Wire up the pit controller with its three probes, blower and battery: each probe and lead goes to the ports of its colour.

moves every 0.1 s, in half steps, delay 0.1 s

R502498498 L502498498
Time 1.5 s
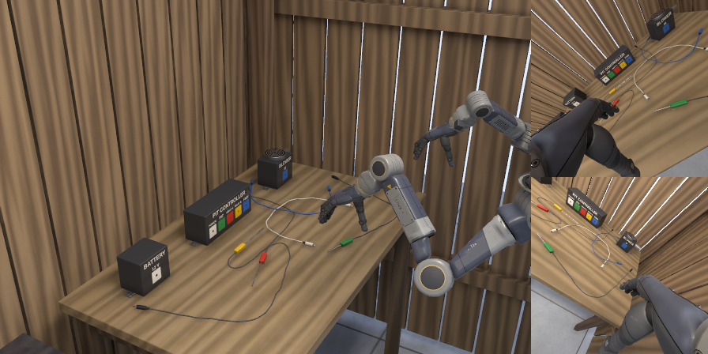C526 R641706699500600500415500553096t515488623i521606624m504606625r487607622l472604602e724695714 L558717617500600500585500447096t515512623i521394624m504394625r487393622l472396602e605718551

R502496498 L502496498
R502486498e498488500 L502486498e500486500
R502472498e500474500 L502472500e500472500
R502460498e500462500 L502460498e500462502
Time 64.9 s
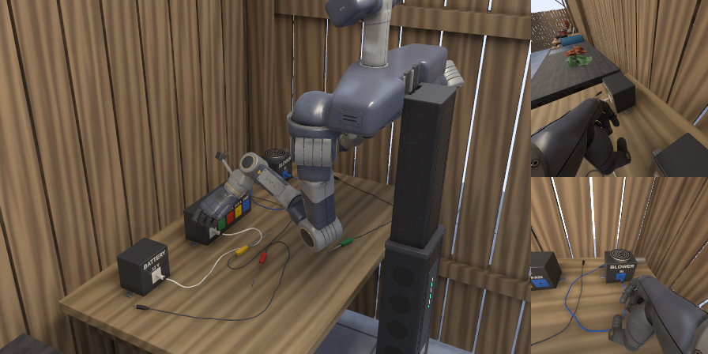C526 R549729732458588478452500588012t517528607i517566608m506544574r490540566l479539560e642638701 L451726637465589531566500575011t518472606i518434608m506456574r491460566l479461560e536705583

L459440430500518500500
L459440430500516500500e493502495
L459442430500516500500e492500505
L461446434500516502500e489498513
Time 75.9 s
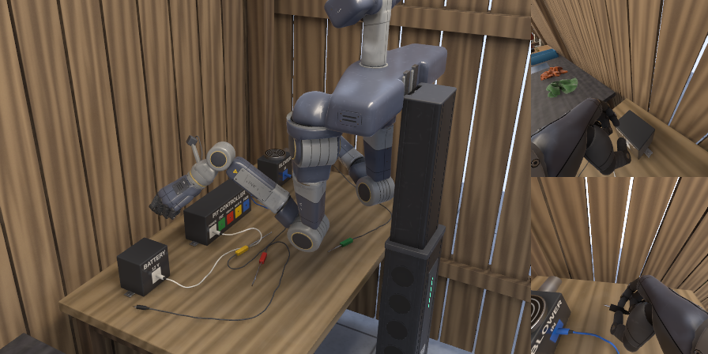C526 R549727750468588535573500568001t518535606i519556608m507545563r490543556l478542551e585708651 L433701608474588539583500556011t518472606i518434608m506456574r491460566l479461560e529705587

R436474420500492500500i501490495
R436482420500494500500
R434500418500494500500
R434516418500492500500
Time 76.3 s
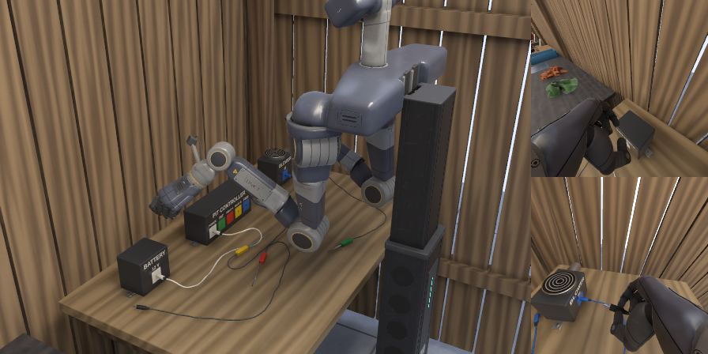C526 R534722733467588533570500571000t518535606i518555608m507545563r490543556l478542551e588708650 L433701608474588539583500556011t518472606i518434608m506456574r491460566l479461560e529705587

R436526420500494500500t501508496i502492495
R436528420498494502500t501507497i501493496
R436526420498492502500t501504498i501495497
R436526422500492500500t501505498
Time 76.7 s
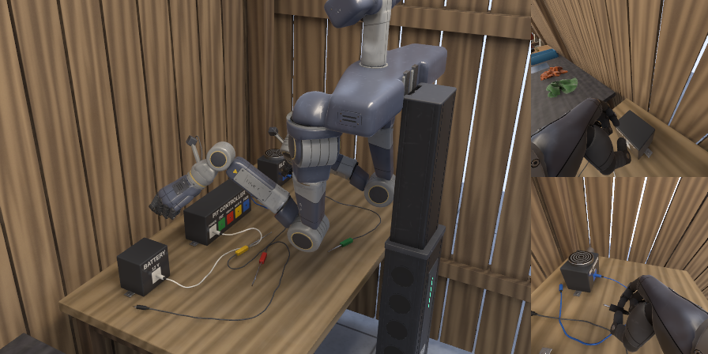C526 R519728715465588531566500575001t518535606i519555608m507545563r490543556l478542551e589708652 L433701608474588539583500556011t518472606i518434608m506456574r491460566l479461560e529705587

R436528420500494500500
R436528420498494500500m500500501
R436528422498494500500
R436526422500492500500t501506497
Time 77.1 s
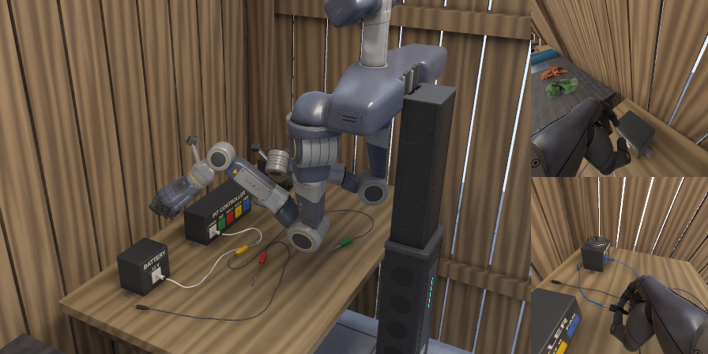C526 R503735695463588529562500578001t518534606i519555608m507545563r490543556l478542551e580708656 L433701608474588539583500556011t518472606i518434608m506456574r491460566l479461560e529705587

R436526420500492500500t501505498
R438528422498494500500
R440534424498494500500t500506497
R440540428498494500500t500507497i501494497m500500499
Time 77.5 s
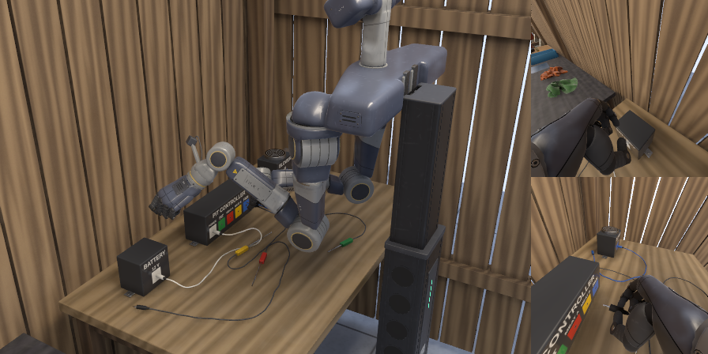C526 R490741680462588528559500581001t518534606i519555608m507545563r490543556l478542551e571707656 L433701608474588539583500556011t518472606i518434608m506456574r491460566l479461560e529705587

R444546439498494500500t501508496i502493496
R449548455498494500500t501509496i501492495
R460540478i502491495
R470526499t502510495
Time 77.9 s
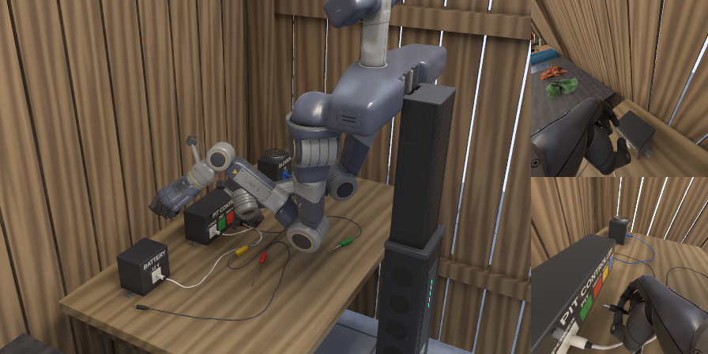C526 R478751668461588526556500583001t518534606i519555608m507545563r490543556l478542551e557703654 L433701608474588539583500556011t518472606i518434608m506456574r491460566l479461560e529705587

R484512506t501510495i502490494
R496504502t500509496i500491495
Rt500506498i500494497
Rt500505498i501495498
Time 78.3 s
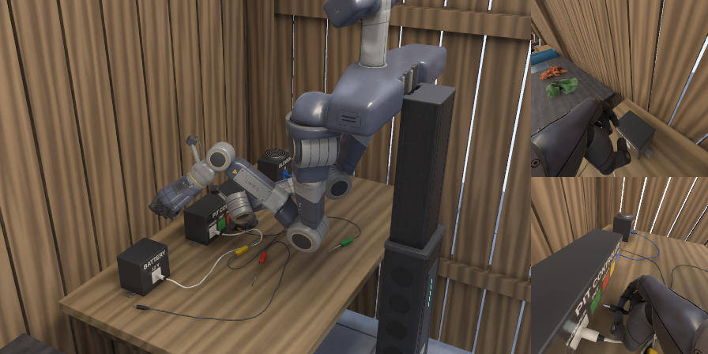C526 R474754669461589526556500583001t517534606i519555608m507545562r490543556l478542551e553702653 L433701608474588539583500556011t518472606i518434608m506456574r491460566l479461560e529705587

Rm500500501
hold
R502498502i501494497
hold
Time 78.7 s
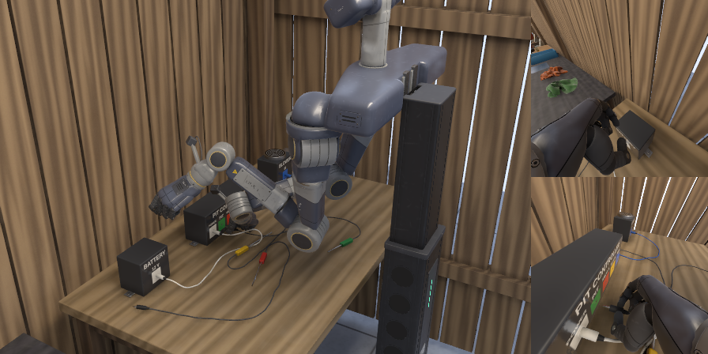C526 R474754669461589526555500583001t517534607i519555609m507545563r490543556l478542551e553702653 L433701608474588539583500556011t518472606i518434608m506456574r491460566l479461560e529705587

R502500502
hold
hold
R502498500
R498496502500504500500
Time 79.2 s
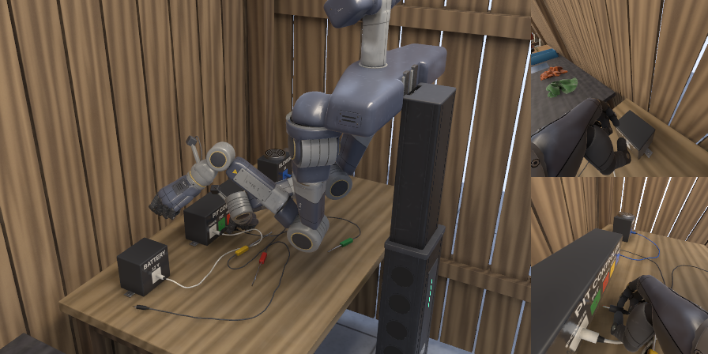C526 R474754669461589526556500583001t517534607i519555609m507545563r490543556l478542551e553702653 L433701608474588539583500556011t518472606i518434608m506456574r491460566l479461560e529705587

R492494505500510496500
R487492507498510496500
R487494507
R489498507500502500500
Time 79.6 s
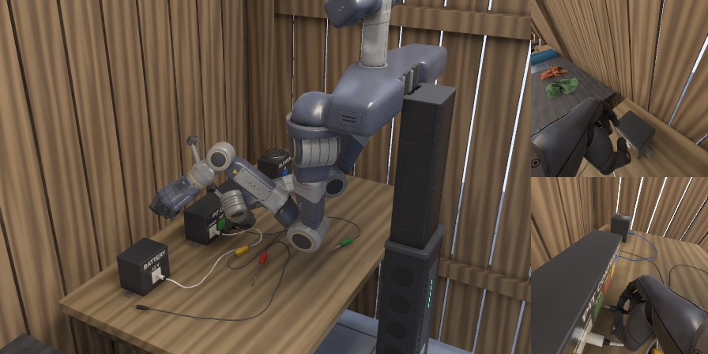C526 R472753670464589527560500580001t517534607i519555609m507545563r490543556l478542551e549700653 L433701608474588539583500556011t518472606i518434608m506456574r491460566l479461560e529705587

R493500507500502500500
R494498505
hold
Rt502507497i501494496
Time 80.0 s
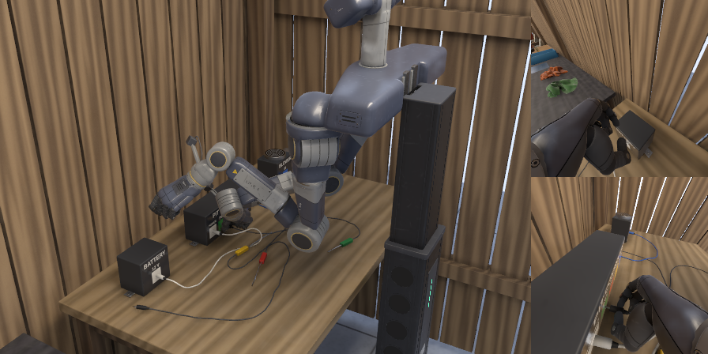C526 R470753672465590527561500579001t517534607i519555609m507545563r490543556l478542551e546698653 L433701608474588539583500556011t518472606i518434608m506456574r491460566l479461560e529705587

Ri501493496
Rt502508496i501492495
R498498502500500500500t502514492i502487491r500500501l501500501
R492498505t503522486i504480485m500500501
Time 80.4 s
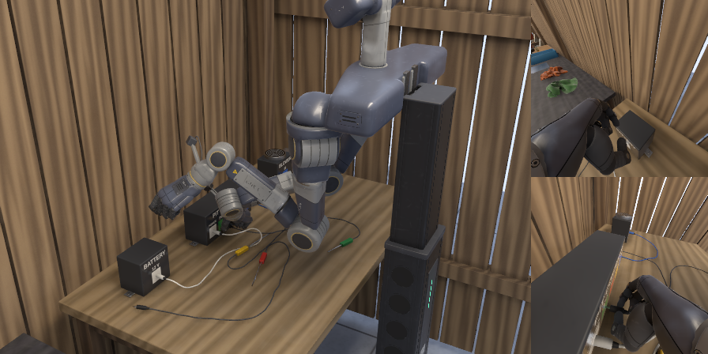C526 R470753671465590527561500579001t517534607i519555609m507545563r490543556l478542551e546698653 L433701608474588539583500556011t518472606i518434608m506456574r491460566l479461560e529705587

R491498507498500498500t504525483i505477482
R491498507498502496500m500500499r500500499
R489496507498504496500l500500499
R489496507498504498500i506477481
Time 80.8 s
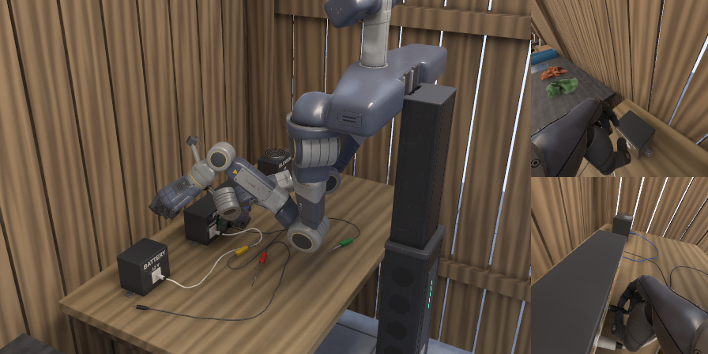C526 R469753672467591526561500579000t516535606i519556609m507545564r490543557l478542552e544697652 L433701608474588539583500556011t518472606i518434608m506456574r491460566l479461560e529705587

R487496507498504498500
R487494507498504498500
R487494507498504498500
R485494510500504498500
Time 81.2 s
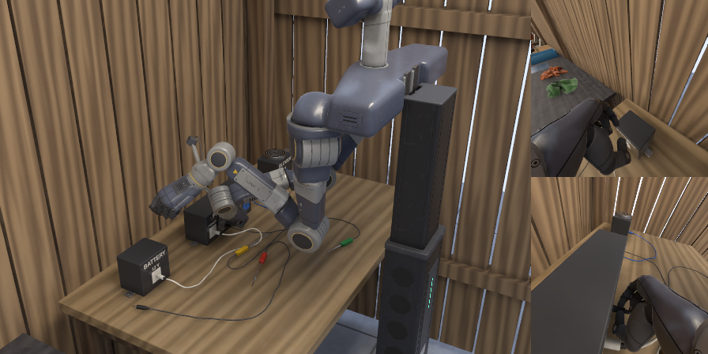C526 R468753672471592526564499577000t515536606i518556609m507545563r490543556l478542551e540694652 L434701608474588539583500556011t518472606i518434608m506456574r491460566l479461560e529705587

hold
hold
hold
R494496505505496510500
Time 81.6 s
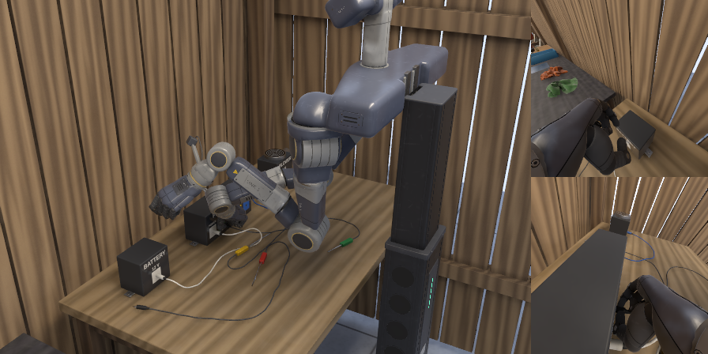C526 R468753673473593526565498576000t515536606i518556609m507545563r490543556l478542551e538693651 L434701608474588539583500556011t518472606i518434608m506456574r491460566l479461560e529705587

R502498502508492517500
R504498500507492513500
R506498499505494506500
hold
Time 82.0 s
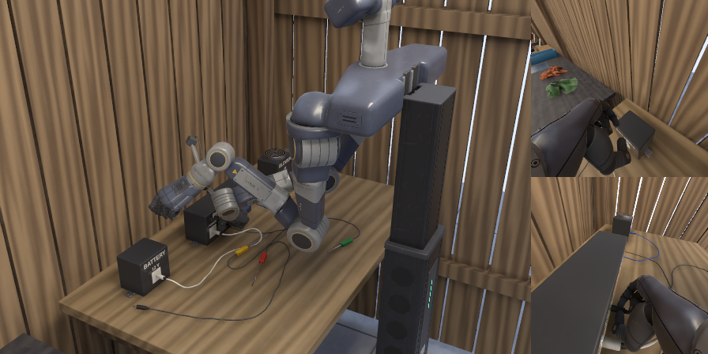C526 R468753673464589529561500579000t516536606i518556609m507545563r490543556l478542551e544697652 L433701608474588539583500556011t518472606i518434608m506456574r491460566l479461560e529705587

hold
hold
hold
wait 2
Rt502516491i503484490
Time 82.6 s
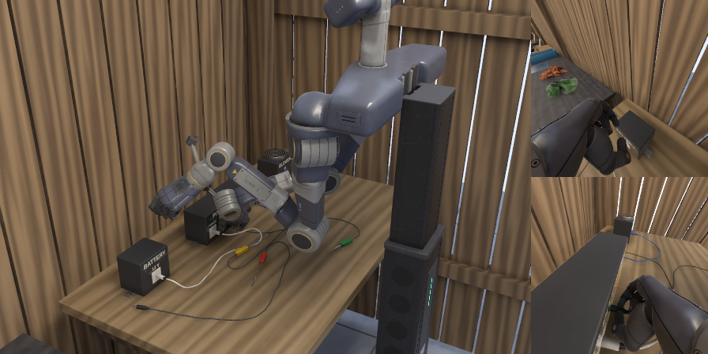C526 R468753673463589529561500579000t516535606i518556609m507545563r490543556l478542551e545697652 L433701608474588539583500556011t518472606i518434608m506456574r491460566l479461560e529705587

R504498500t500503499i500497499
Rt500499500i500501500
Rt500497500i499503500
Rt500496500i499504500
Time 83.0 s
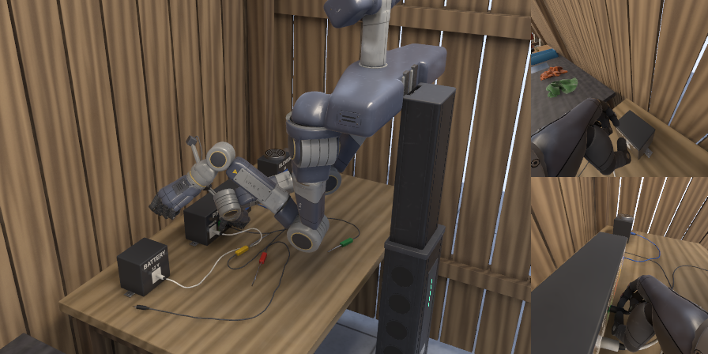C526 R468753673463588529561500579002t516534607i518557610m507545563r490543556l478542551e545697652 L433701608474588539583500556011t518472606i518434608m506456574r491460566l479461560e529705587

Rt500494499i499507499m500500502r500499501l500499501
Rt500488500i499514499m500499506r500499504
Rt499486501i499515499m500498507l501498505
Rt498485501i499511499m500499507r500499507l501499504
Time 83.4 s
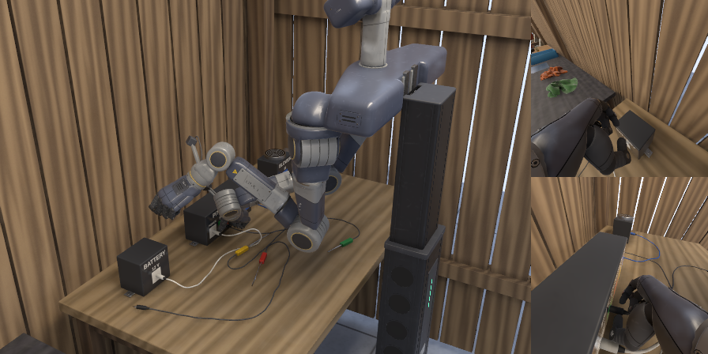C526 R469753673463589529561500579016t516526606i517571608m507543568r490542559l478540553e545697653 L433701608474588539583500556011t518472606i518434608m506456574r491460566l479461560e529705587

Rt497485500m500500505
Rt497486499m500501504r500499505l500500504
Rt499487499r500500502
R495502490500498500500t500487499l501499502
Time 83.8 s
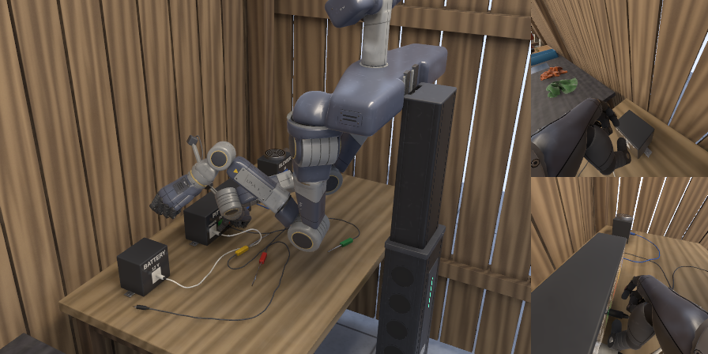C526 R469753674463588528561500579024t515520607i516576608m507544573r490540565l478539557e545698653 L434701609474588539583500556011t518472606i518434608m506456574r491460566l479461560e529705587

Rt500487498l501500501
R499494486r500500501
R510478483t500491497l500500501
R530460481t500497497
